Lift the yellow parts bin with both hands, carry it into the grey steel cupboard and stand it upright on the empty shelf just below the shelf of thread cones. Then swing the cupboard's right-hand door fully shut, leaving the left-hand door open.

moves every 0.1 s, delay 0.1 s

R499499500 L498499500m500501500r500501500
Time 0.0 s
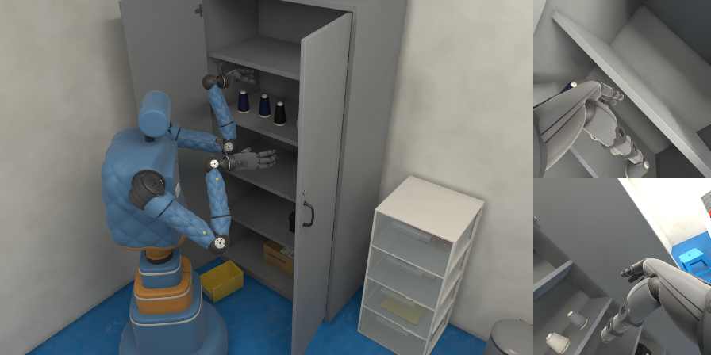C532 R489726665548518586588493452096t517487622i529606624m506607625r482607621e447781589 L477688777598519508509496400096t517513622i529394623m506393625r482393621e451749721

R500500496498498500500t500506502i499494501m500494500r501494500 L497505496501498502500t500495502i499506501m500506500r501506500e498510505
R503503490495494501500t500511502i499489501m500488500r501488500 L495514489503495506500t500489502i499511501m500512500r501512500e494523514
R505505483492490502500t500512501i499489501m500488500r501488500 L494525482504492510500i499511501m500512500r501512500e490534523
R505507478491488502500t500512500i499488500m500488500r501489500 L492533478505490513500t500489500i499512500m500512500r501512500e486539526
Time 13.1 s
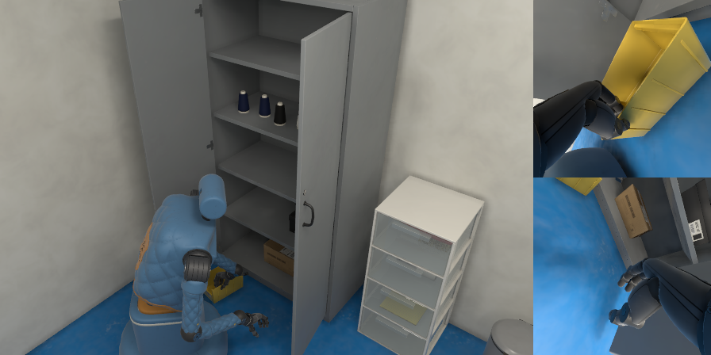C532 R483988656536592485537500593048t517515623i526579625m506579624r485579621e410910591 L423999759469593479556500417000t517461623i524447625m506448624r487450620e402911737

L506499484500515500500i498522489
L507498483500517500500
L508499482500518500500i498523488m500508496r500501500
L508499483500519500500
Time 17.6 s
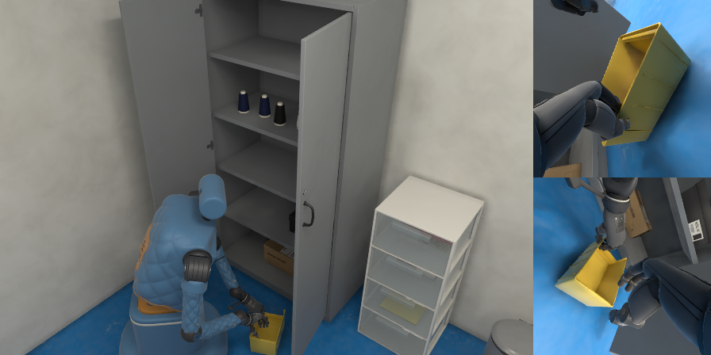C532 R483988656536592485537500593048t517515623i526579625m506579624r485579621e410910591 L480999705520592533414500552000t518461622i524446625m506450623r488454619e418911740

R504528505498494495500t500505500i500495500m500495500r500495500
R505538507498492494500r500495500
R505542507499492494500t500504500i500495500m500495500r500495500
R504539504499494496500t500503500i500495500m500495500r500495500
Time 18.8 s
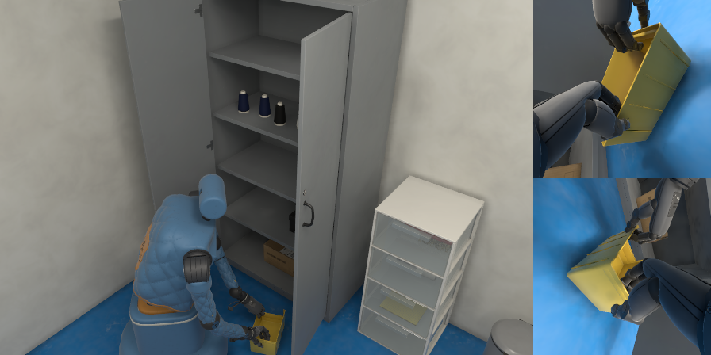C532 R487999659547587488524500597021t517525623i525564625m506562624r486561621e428912609 L480999705520592532414501552000t518461623i524446625m506450623r488454619e418911740

Rt500504500i500495500m500495500r501494500
Rt500504500i500495500m500495500r501494500
Rt500504500i500495500m500495500r500499499 Lm500504498
Rt499504500i500495500m500495500r500500499
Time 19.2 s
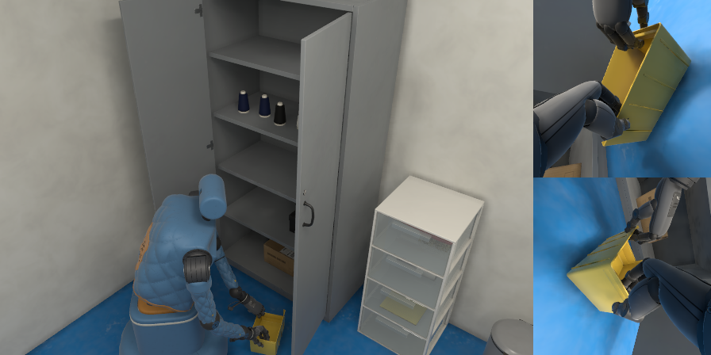C532 R487999659547587488524500597011t517530623i525559625m506557625r487555622e428912609 L480999705520592532414501552000t518461623i524446625m506450623r488454619e418911740

R499499499t499504500i500495500m500499500
Rt500504501i499495500
Rt500504500i500500499m500501499
R500498499t500505500i500500499
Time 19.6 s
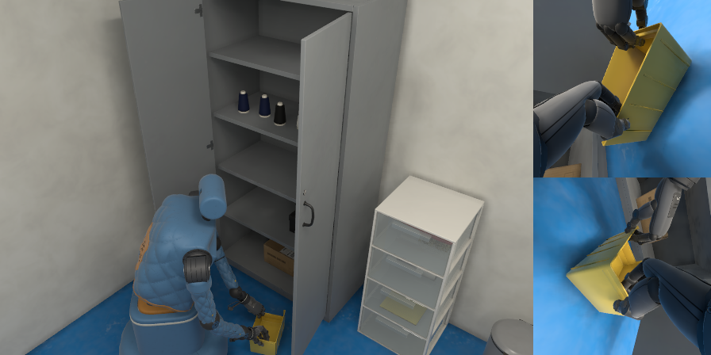C532 R487999659547587488524500597004t517534624i524555626m506555625r487555621e428912609 L480999705520592532414501552000t518461623i524446625m506450624r488454619e418911740

R500494498t500506500 L499495502500499500500
R501487499501499499500t500505500 L499488502500497500500
R501479500502499499500t500501500 L500480502500496499500
R502474500502499499500t502513495i499491497m500496499r500498499 L500474501499496498500r500504498
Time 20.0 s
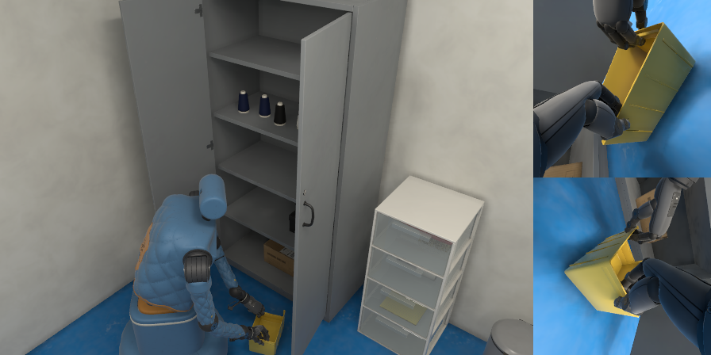C532 R487999659548587489523499597001t517539624i524557625m506556625r487555621e425912603 L480999705519593533413501549000t517461623i524447625m506449624r487452620e416910744

R503467500503498499500t503526487i499484493m500492496r500497499 L501467502499496498500
R503462501503497499500t505534481i498479490m500489494r500496498 L502462503499495497500m500506497r501508496e491495523
R504457502503497499500t505531482m500489494r500497499 L504457505499493496500e491494522
R506454504504497499500t505531483i498478489m500488494r500498499 L504455506498492496500e490494520
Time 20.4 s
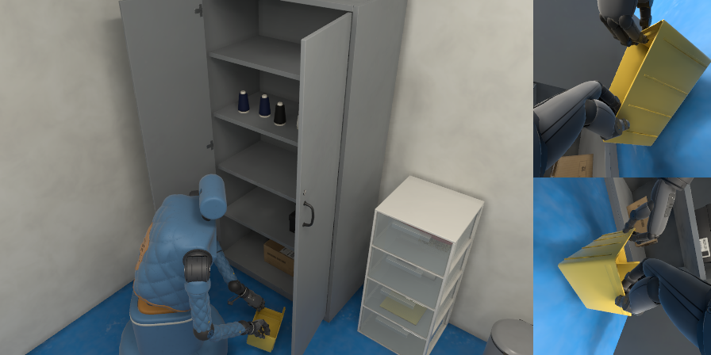C532 R489998659549587494520495598000t517542622i524556625m506556624r487552619e423910589 L481998706520592532410505543000t517461622i524448625m506448624r487449621e411908754

R507453505504497499500 L506453508498492496500t502471486i498524487r501510495e491493518
R509454506503497499500r500499500 L507453510499493496500e494494516
R510458506503497500500 L507457510500493496500e496495514
R510463506503497500500 L508462510500493496500
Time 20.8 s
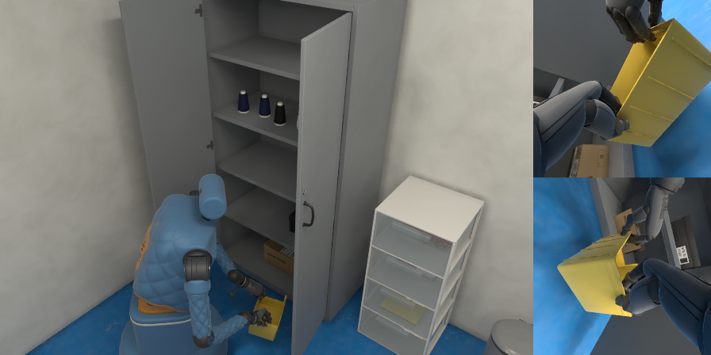C532 R492978663550587501516490598000t516543622i524556625m506556624r487551619e427908579 L483978709522592532406510533000t516462623i524449624m506448625r487448622e407905761

R508469504502498499500 L508469510500494497500t503470485i498522488r501512493
R507476503501498499500 L506476509500496497500
R505488501 L503486506500497498500
R503496499
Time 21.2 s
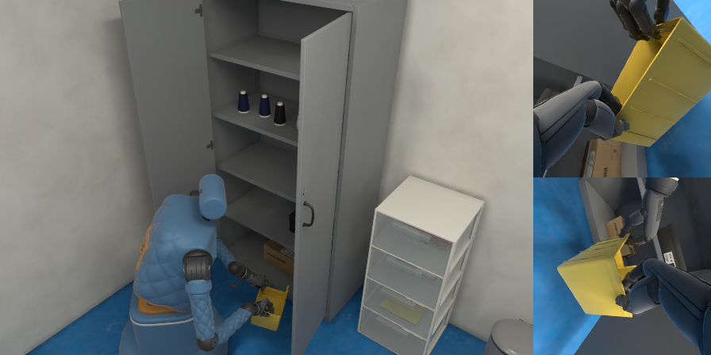C532 R495966665550586506512486598000t516543622i524556625m506556624r487550619e431906576 L486966712523592533405514527000t516462623i524449624m506448625r487446622e406904764

hold
hold
R501500497 L501499503
R501494497t505529484m500487494r500499500e502493500 L502493502t505470486i498520489m500507496e483499486
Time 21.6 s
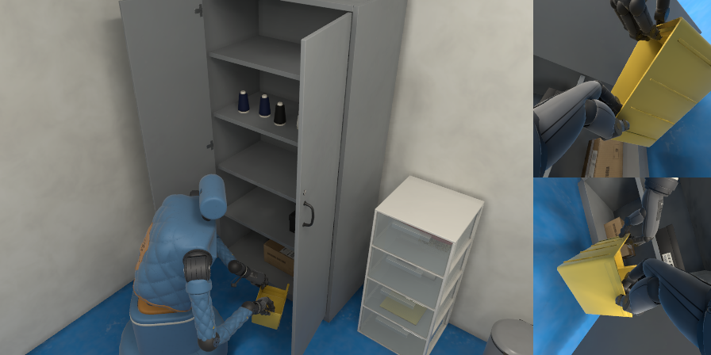C532 R495966666550586506512486598000t516543622i524556625m506556624r487550619e431906576 L486966712523592533405514527000t516462623i524449624m506448625r487446622e406904764

R502485497500500499500e503484499 L502484502500499498500e466496471
R502478498e504478499 L501478502e461491463
R500480498e505477500 L500479503e466488461
R500485498e504479500 L499484502e472488462
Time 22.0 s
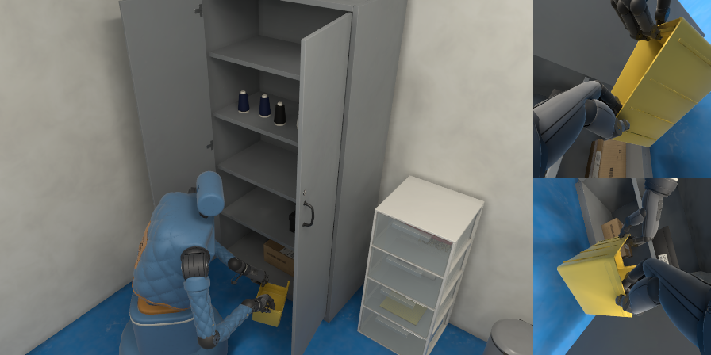C532 R496958666551586506512486598000t517543622i524556625m506556624r487549619e431898576 L487959712523591533405515527000t516462623i524449624m506447625r487446622e392900751

R500494497499501501500e504487500 L498493502500499500500e478493463
R500501497 Le486499474
Lr501514492
R501500497500500500500
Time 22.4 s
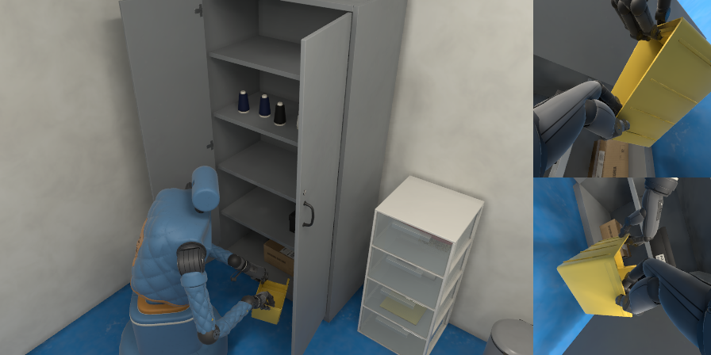C532 R495956666550586506512486598000t517543622i524556625m506556625r487549619e432895576 L486956712522592533405514527000t516462623i524449624m506447625r487446622e385899741

L500499502
L500499502
R504494498 L503493503
R507485499499501499500 L508484504500500499500
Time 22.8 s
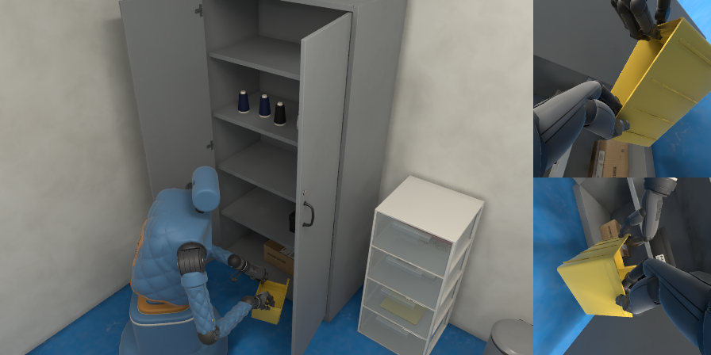C532 R495956666550586506512486598000t517543622i524556625m506556625r487549619e432895576 L486956712523592533405514527000t516462623i524449624m506447625r487446621e385899741

R510475500499502498500 L513475506500501499500
R513467501499503498500 L516467507500501499500
R515460502499504498500t505528485i498477489m500486493r500499500 L520460509501502499500
R515454503499505498500 L522455509501504498500
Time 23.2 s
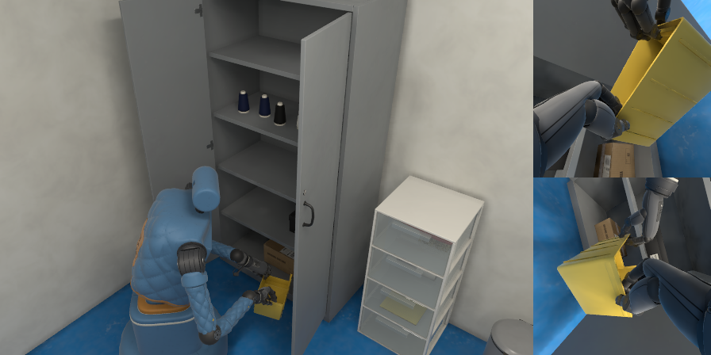C532 R499944667552585504515486598000t517543622i524556625m506556625r487549619e434894576 L491944714524592532406514530000t516462623i524449624m506448625r487446621e391899746

R514451503499505497500 L523451510500505498500
R513450503499506497500 L522450510500505498500
R512449502500506497500 L522449509500505498500e533495519
R512448501500506497500 L521448509500505498500e535494519
